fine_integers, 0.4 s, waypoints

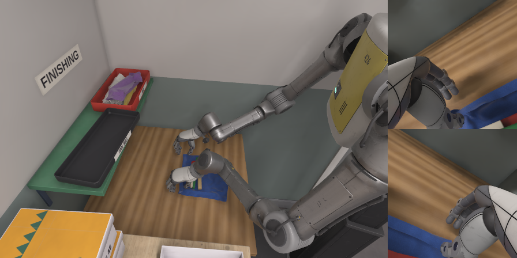R 631 -70 45, 2 9 -100, 99 15 4, 34, tips 15 26 134, 25 76 136, 6 76 136, -12 76 132. L 576 119 44, 5 -5 -100, -95 -32 -3, 34, tips 14 -25 134, 25 -76 136, 7 -76 136, -12 -77 132. Base. Camera 363 647 885, 22 -71 -66, -94 -33 4
63117,-6971,4506,-20234,-23459,-1313,3352,1450,2598,13434,2493,7559,13565,647,7580,13580,-1165,7622,13173,57643,11923,4384,25442,-18191,1023,3423,1444,-2549,13410,2461,-7573,13553,661,-7610,13569,-1170,-7677,13150,0,0,0

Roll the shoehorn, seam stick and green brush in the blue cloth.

63050,-7095,1730,-20231,-23456,-1305,3349,1485,2559,13442,2489,7554,13567,646,7598,13586,-1168,7615,13176,57790,12092,1596,25424,-18219,1043,3418,1448,-2510,13402,2458,-7579,13551,658,-7617,13566,-1167,-7621,13147,7,0,1
